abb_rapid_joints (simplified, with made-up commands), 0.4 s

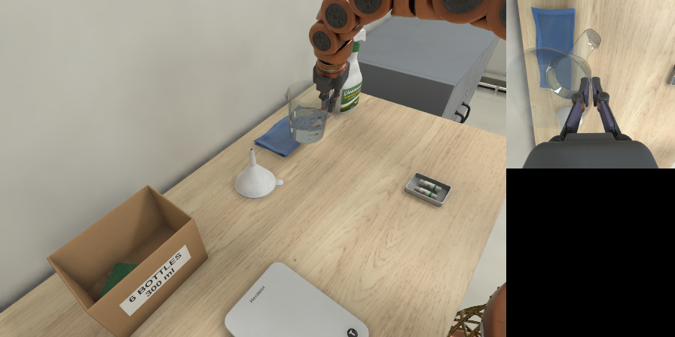R joints 10 14 -4 14 -9 25 78, 678 -125 168, 12 -25 -96, -98 -17 -8, 5. Torso joints 565. Camera 335 492 611, 53 -49 -69, -74 -67 -9
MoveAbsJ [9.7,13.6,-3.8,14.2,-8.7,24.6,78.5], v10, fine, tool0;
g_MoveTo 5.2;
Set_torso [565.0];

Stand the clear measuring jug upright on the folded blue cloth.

MoveAbsJ [11.6,18.3,-2.9,7.4,-10.4,28.4,74.4], v200, fine, tool0;
g_MoveTo 0.0;
